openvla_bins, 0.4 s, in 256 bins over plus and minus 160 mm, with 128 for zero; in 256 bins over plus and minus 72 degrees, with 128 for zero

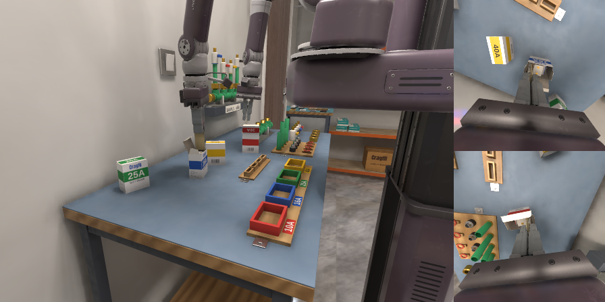R 78 -135 934, -9 96 28, -99 -11 9, 6. L -83 -68 703, 2 93 36, -16 36 -92, 6. Base. Camera 1121, 0 -96 -28

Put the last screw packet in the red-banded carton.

127 157 137 128 128 128 19 128 156 138 128 128 128 19 128 128 128
